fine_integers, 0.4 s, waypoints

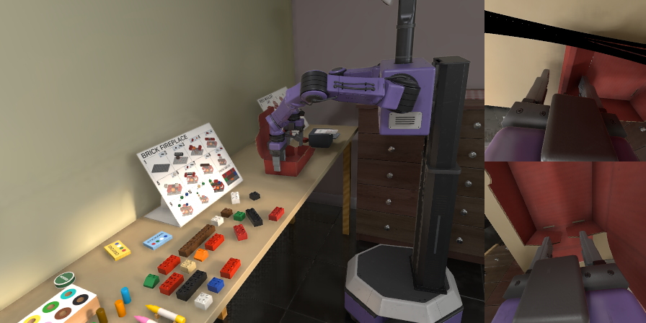R 514 -117 79, 1 0 -100, 99 -10 1, 55. L 537 110 49, 0 -6 -100, -10 -99 6, 61. Base. Camera 167 1484 624, 35 -87 -36, -94 -33 -10
51448,-11666,7919,23274,21010,98,5531,53746,10992,4890,30795,-1607,-14,6056,0,0,0

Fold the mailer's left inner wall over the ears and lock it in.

51390,-11725,7006,23318,21049,-47,5681,53934,11481,1937,32520,-1672,145,2578,4,0,3
